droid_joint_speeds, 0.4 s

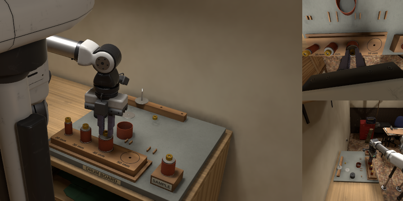R joints -69 103 88 143 81 81 -85, 532 -17 916, 0 0 -100, 19 -98 0, 16. Torso joints 628. Base. Camera -163 -486 1455, 80 38 -46, 46 -89 7

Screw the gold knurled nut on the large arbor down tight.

[0.00, -0.12, -0.04, 0.00, 0.05, 0.11, 2.07, 0.91, 0.000, 0.000, 0.000, 0.000]
